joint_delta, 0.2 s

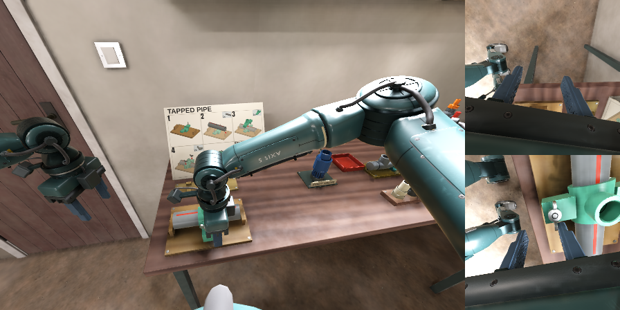R joints 105 9 -112 106 -80 68 -5, 360 20 87, 0 0 -100, 99 12 0, 46. L joints 90 69 -87 107 -89 93 -60, 426 340 137, -1 0 -100, 99 -15 0, 60. Torso joints 356. Base. Camera 117 -6 501, 81 -5 -58, -6 -100 0

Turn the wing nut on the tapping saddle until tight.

R506487503533495497545499 B500500500
